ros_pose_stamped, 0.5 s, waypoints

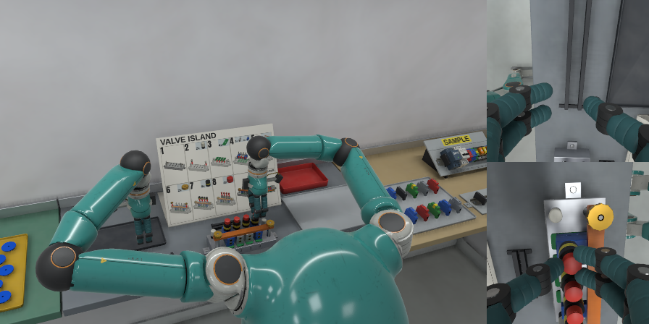R 403 6 111, -7 -1 -100, -100 -1 7, 9, tips 0 -12 145, 12 13 146, -12 14 146. L 362 365 154, 0 0 -100, 100 0 0, 28, tips 0 23 145, 12 -22 147, -12 -23 147. Base. Camera -485 438 982, 76 -32 -57, -35 -94 7
right_pose: {position: {x: 0.4032, y: 0.0058, z: 0.1106}, orientation: {x: 0.712, y: -0.701, z: -0.021, w: 0.031}}
right_gripper: {position: 0.0085}
right_thumb: {thumb_x: 0.0000, thumb_y: -0.0122, thumb_z: 0.1450}
right_index: {index_x: 0.0115, index_y: 0.0132, index_z: 0.1459}
right_middle: {middle_x: -0.0115, middle_y: 0.0138, middle_z: 0.1461}
left_pose: {position: {x: 0.3621, y: 0.3647, z: 0.1545}, orientation: {x: 0.705, y: 0.709, z: 0.000, w: 0.001}}
left_gripper: {position: 0.0283}
left_thumb: {thumb_x: 0.0000, thumb_y: 0.0231, thumb_z: 0.1450}
left_index: {index_x: 0.0115, index_y: -0.0219, index_z: 0.1467}
left_middle: {middle_x: -0.0115, middle_y: -0.0227, middle_z: 0.1466}
base: {forward: 0.0000, left: 0.0000, turn_left: 0.000}

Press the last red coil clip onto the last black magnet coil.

right_pose: {position: {x: 0.4028, y: 0.0037, z: 0.1218}, orientation: {x: 0.712, y: -0.701, z: -0.018, w: 0.027}}
right_gripper: {position: 0.0174}
right_thumb: {thumb_x: 0.0000, thumb_y: -0.0169, thumb_z: 0.1442}
right_index: {index_x: 0.0115, index_y: 0.0176, index_z: 0.1451}
right_middle: {middle_x: -0.0115, middle_y: 0.0174, middle_z: 0.1452}
left_pose: {position: {x: 0.3623, y: 0.3642, z: 0.1542}, orientation: {x: 0.707, y: 0.708, z: 0.000, w: 0.001}}
left_gripper: {position: 0.0286}
left_thumb: {thumb_x: 0.0000, thumb_y: 0.0223, thumb_z: 0.1449}
left_index: {index_x: 0.0115, index_y: -0.0213, index_z: 0.1461}
left_middle: {middle_x: -0.0115, middle_y: -0.0228, middle_z: 0.1465}
base: {forward: -0.0002, left: -0.0002, turn_left: 0.000}
